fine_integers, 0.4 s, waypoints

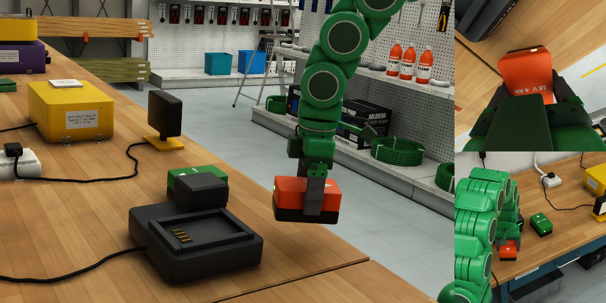R 348 333 89, 0 0 -100, 88 -48 0, 78. Camera -316 923 458, 81 -50 -32, -50 -86 8
34846,33326,8881,27023,15976,-23,7833

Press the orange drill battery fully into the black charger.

35064,35176,13582,30253,8431,-13,6400
